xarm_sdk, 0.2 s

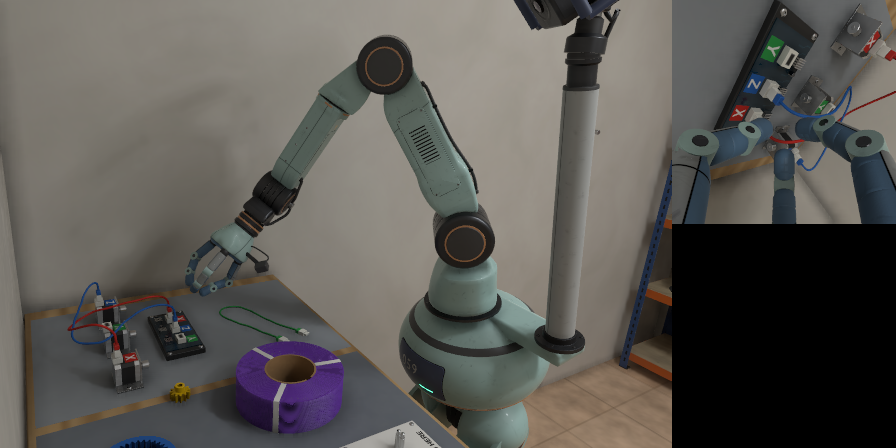R 450 -243 108, 67 -1 -74, 74 2 67, 22, tips 0 -19 147, 17 10 147, -16 10 147. Base. Camera 717 724 552, -50 -82 -29, -86 51 6
arm.set_servo_cartesian([450.2, -243.3, 108.2, 138.0, 1.2, 90.3])
arm.set_gripper_position(132)
arm.move_thumb(0.0, -19.2, 146.8)
arm.move_index(16.6, 9.5, 147.0)
arm.move_middle(-16.2, 9.6, 146.9)
base.move(0.0, 0.0, 0.0)

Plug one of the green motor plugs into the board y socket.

arm.set_servo_cartesian([444.3, -239.8, 111.8, 140.0, -0.3, 88.8])
arm.set_gripper_position(136)
arm.move_thumb(0.0, -18.5, 146.1)
arm.move_index(16.4, 9.8, 146.9)
arm.move_middle(-16.0, 9.4, 146.7)
